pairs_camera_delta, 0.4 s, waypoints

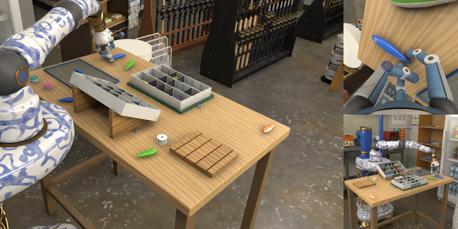R -281 -268 1566, 17 67 72, -68 61 -41, 34, tips 0 29 102, 20 12 147, -20 12 147. Base. Camera 647, 6 -84 -53

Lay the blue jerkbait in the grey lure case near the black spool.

position x=+0 y=+0 z=+0 grip=-6 thumb thumb_x=+0 thumb_y=+0 thumb_z=+0 index index_x=-4 index_y=-3 index_z=+0 middle middle_x=+4 middle_y=-3 middle_z=+0 | base forward=+0 left=+0 turn_left=+0.0
